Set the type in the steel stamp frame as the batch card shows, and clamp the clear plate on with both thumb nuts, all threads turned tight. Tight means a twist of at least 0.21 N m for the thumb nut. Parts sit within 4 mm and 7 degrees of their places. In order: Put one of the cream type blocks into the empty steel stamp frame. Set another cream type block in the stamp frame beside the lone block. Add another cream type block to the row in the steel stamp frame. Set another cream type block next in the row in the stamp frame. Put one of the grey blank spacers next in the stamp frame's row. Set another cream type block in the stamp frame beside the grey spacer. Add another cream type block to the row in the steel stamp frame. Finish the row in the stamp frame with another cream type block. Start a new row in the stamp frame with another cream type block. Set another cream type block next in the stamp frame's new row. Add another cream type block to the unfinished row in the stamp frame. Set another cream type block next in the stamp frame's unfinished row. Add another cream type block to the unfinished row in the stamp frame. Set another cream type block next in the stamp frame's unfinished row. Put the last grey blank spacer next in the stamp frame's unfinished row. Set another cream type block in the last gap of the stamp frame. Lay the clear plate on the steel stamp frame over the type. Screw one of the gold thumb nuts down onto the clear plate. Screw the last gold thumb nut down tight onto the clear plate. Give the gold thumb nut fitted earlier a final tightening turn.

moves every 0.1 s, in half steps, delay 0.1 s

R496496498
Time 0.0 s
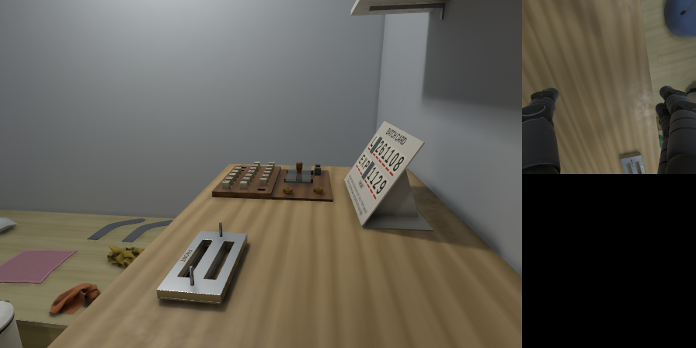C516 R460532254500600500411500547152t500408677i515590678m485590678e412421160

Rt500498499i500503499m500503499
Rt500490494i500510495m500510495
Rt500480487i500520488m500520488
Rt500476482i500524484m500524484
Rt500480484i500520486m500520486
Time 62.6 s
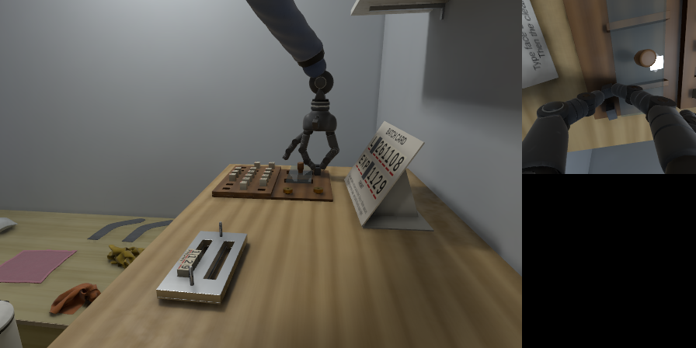C516 R552573522499600499408500538062t500480677i515511677m485618660e490440441

Rt500504500i500508503
Rt500506499i500510502
Rt500507498i500509501
Rt500506498i500508500
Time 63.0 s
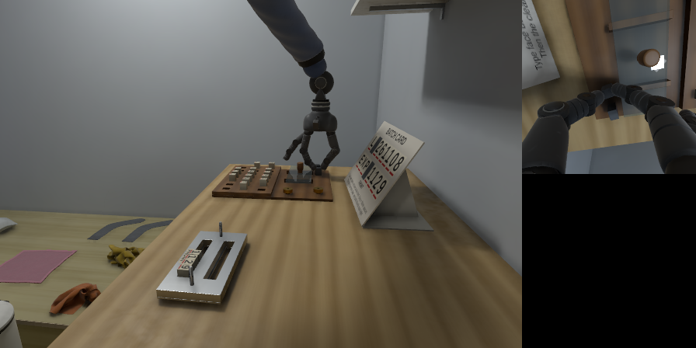C516 R552573522500600500407500538061t500483677i515515678m485618660e490440440

Rt500504498i500508500
Rt500501498i500507501
Rt500498500i500505503
Rt500494501i500500502
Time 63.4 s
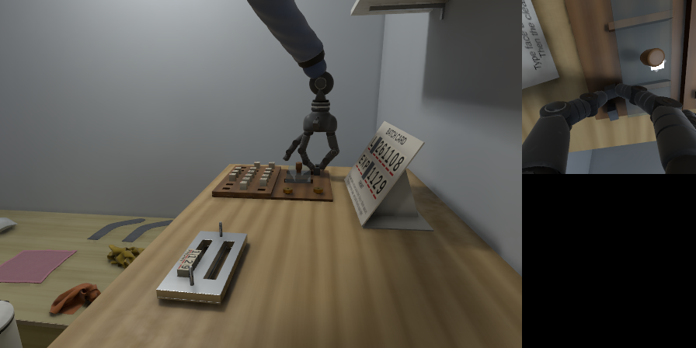C516 R552573522500600500407500538061t500485675i515519676m485618660e490440440

R495492496t500492502i500494501
R495474496t500491503i500494501
R495448491t500496502i500494501
R490420483t500502500i500500501
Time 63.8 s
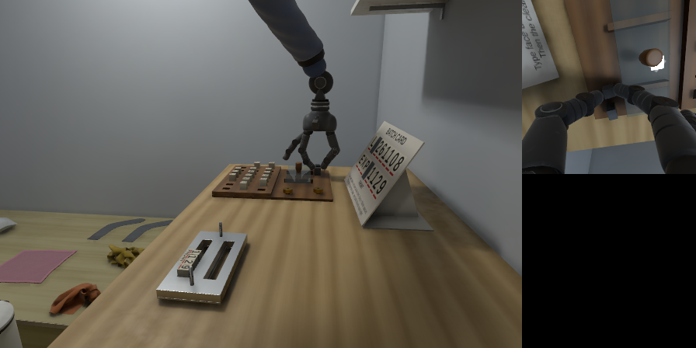C516 R552570522500600500407500538067t500477678i515514678m485618660e493436437

R476424458500502500500t500505499i500503500
R460448428t500505499e544460412
R450476406499504502500e543472394
R444490399499504502500
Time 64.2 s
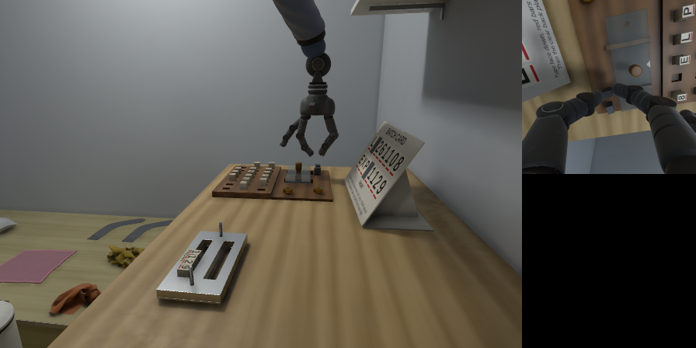C516 R547558511501600500408501539064t500481677i515515678m485618660e503426416

R443498397499504502500i500501500
R442498399499504502500
R441498396499506502500
R441498396e515502398
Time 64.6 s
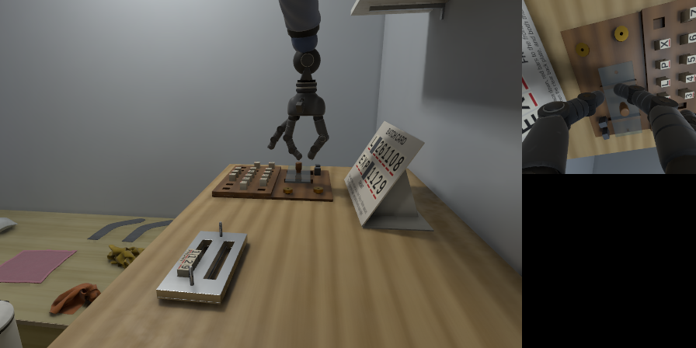C516 R535557491501600500409501542063t500482677i515516678m485618660e510425390

R443498395499504502500e512502401
R443498397499504502500e506506401
R443500395499506502500e504510400
R443498397
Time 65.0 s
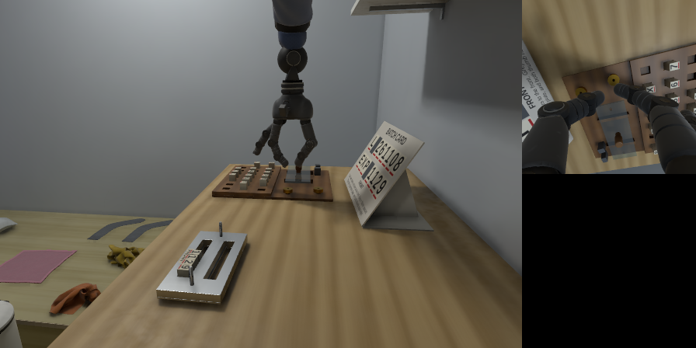C516 R523557469502600501411501545063t500482677i515517678m485618660e511426367

R443498397498504504500
R443498397499504502500
R443498397499504502500
R443498397499504502500
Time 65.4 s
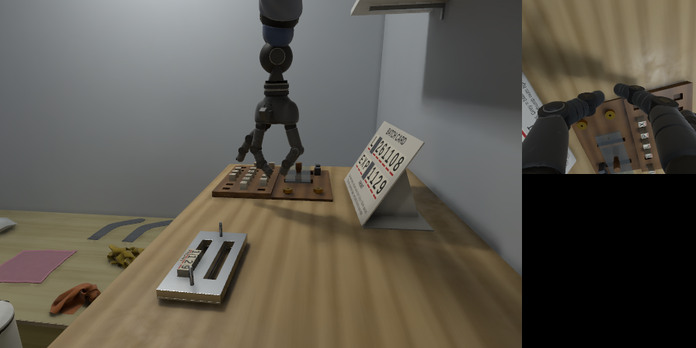C516 R511557448502600501412501548063t500482677i515517678m485618660e509428344

R443498397499504502500e478514400
R444498398499506502500e474516399
R444498399e471512402
R444498399499504502500e466510402
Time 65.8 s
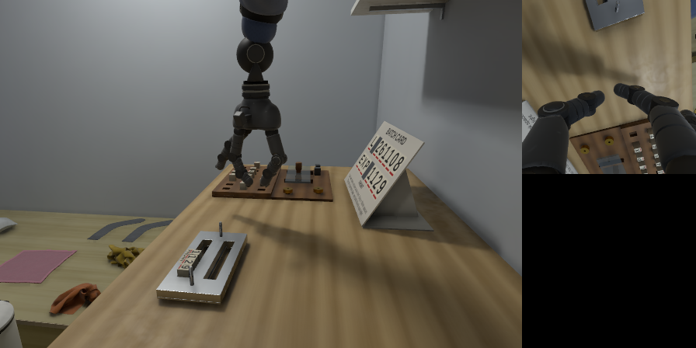C516 R500557426501600501414500551063t500482677i515517678m485618660e504431323

R442498399500504500500e460512402
R442498399500504500500e456508402
R444496398499504502500e450504400
R444496398499504502500e446498400
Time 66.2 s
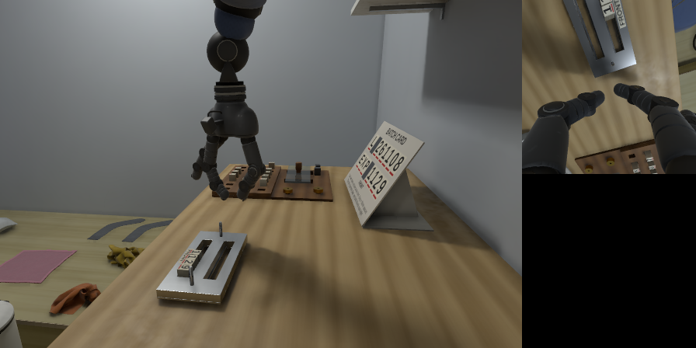C516 R488557405501600501415500553063t500482677i515517678m485618660e494433301

R446502405500504500500e443500406
R453512418500504500500e450498426
R465522443e464504451
R483532472
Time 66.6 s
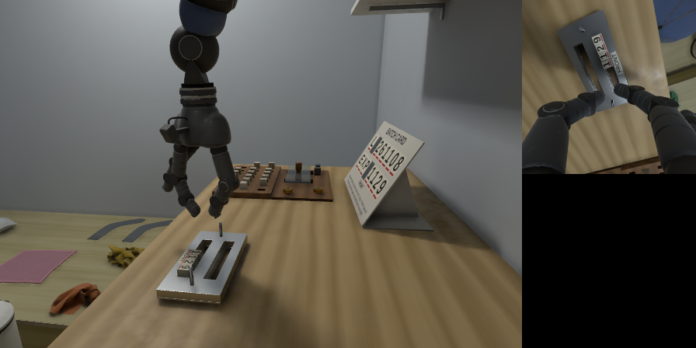C516 R478559386501600501417500555063t500482677i515517678m485618660e484432285

R496528494
R499514502
hold
R497498501
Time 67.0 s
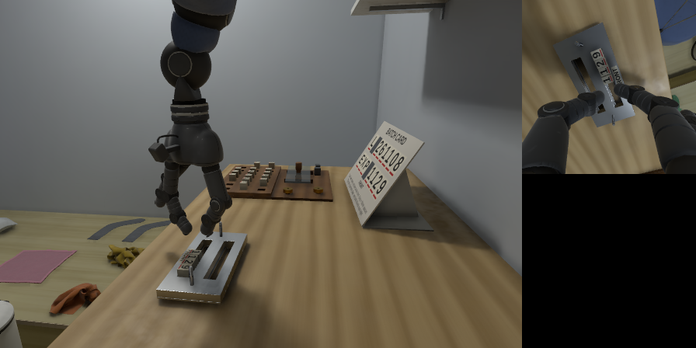C516 R477564384501600501417500556063t500482677i515517678m485618660e484433285

hold
Rt500494500i500504500
hold
hold
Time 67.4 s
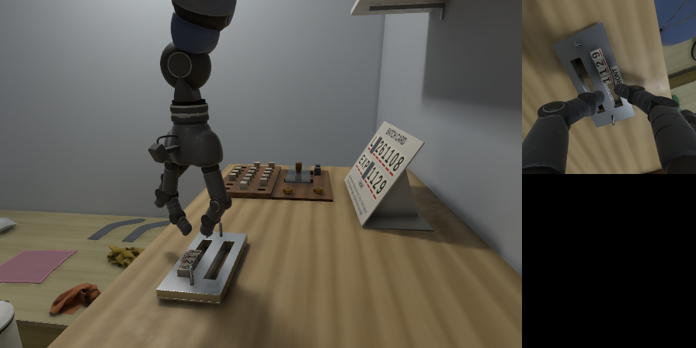C516 R476564384501600501417500556066t500479677i515518678m485618660e484433285

hold
hold
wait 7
R498498504
R500498504
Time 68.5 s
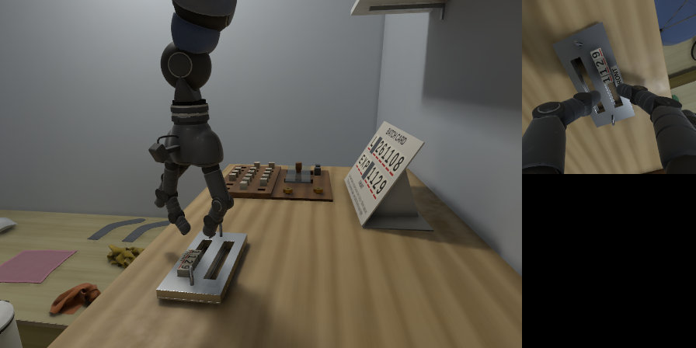C516 R477564384501600501417500555071t500476677i515520678m485618660e484433285

hold
hold
hold
R508488518
R519480542e522506535
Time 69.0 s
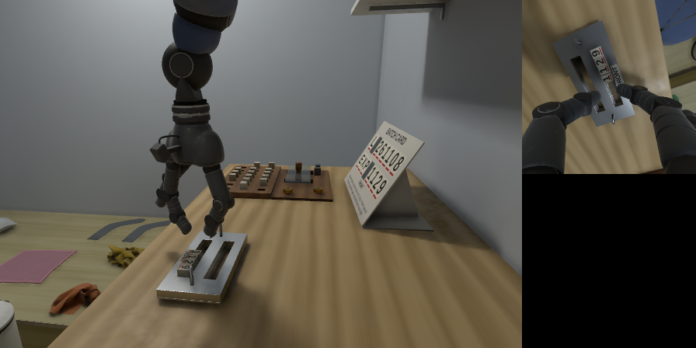C516 R477564386501600501417500555071t500476677i515520678m485618660e485433287

R536484571498498499500e543504563
R546494590498496499500e554506591
R551498598498494499500e555502598
R550498600500494500500
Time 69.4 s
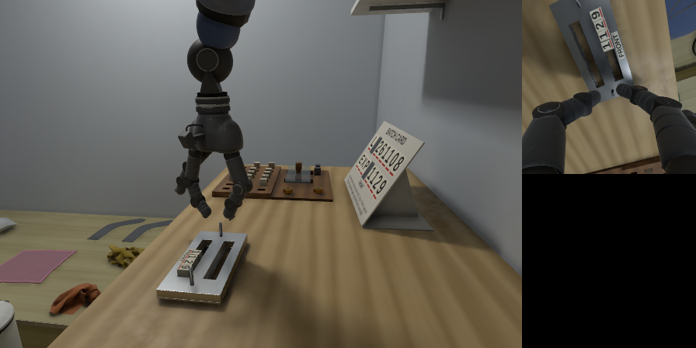C516 R487562403501600501415500553071t500476677i515520678m485618660e496433303

R551496596500496500500
R551494596500496500500
R550496596501496498500e534496598
R550498596501496498500
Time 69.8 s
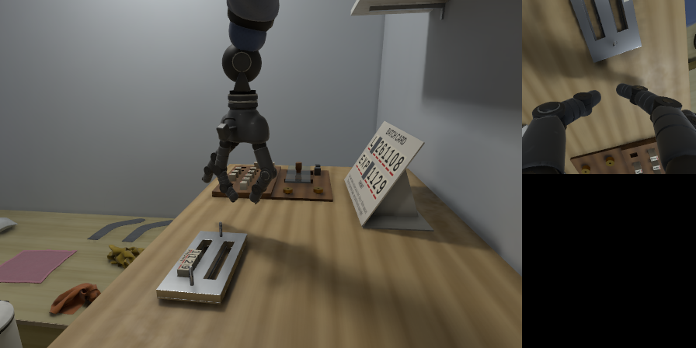C516 R498562424500600500414500551071t500476677i515520678m485618660e505431325

R551496596501496498500
R550496596500494500500
R550496596
R550496594501496498500
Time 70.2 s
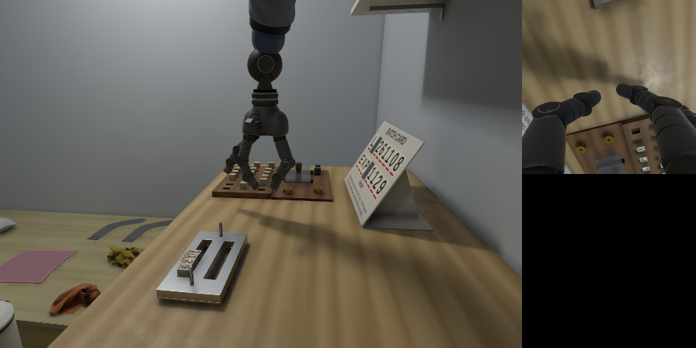C516 R510562444500600500412500548071t500476677i515520678m485618660e510429347

R550496594501494498500
R550496596e508486603
R550496596503496499500e503488605
R551494596501496498500e497488609
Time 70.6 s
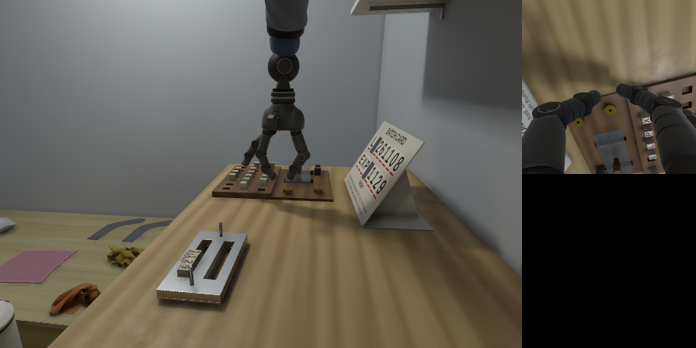C516 R521562465499600500411499545071t500476677i515520678m485618660e511426368

R550496594501494498500e494494610
R551496596e491496613
R550496594501496498500e486500615
R550496596501494498500e476504618
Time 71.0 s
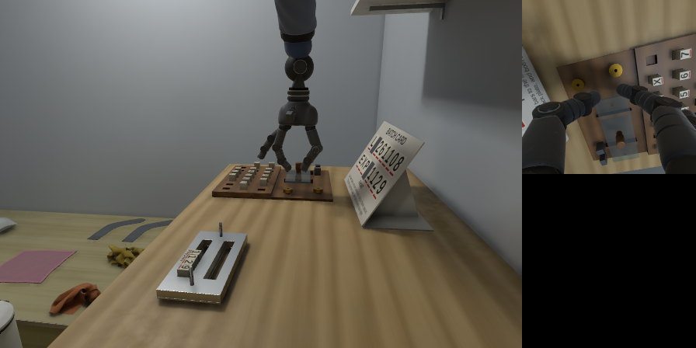C516 R532562486499600500409499542071t500476677i515520678m485618660e510424391

R550496594e475512619
R552496595502496496500e464514619
R550494596502496496500e458518625
R549496593501496498500e448528634
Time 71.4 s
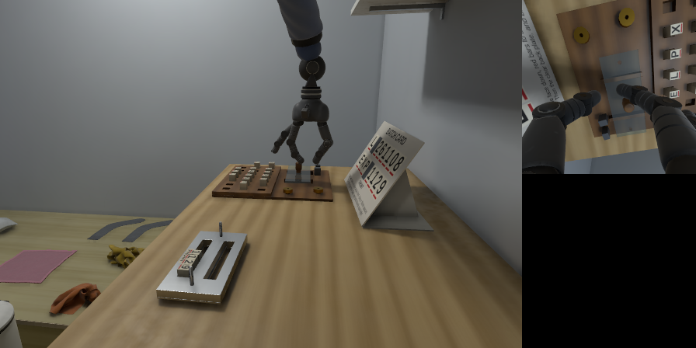C516 R544562506499600500408499538071t500476677i515520678m485618660e503426415

R544502583501496498500
R537510569501496498500
R524520542e449564587
R510524519e464558552
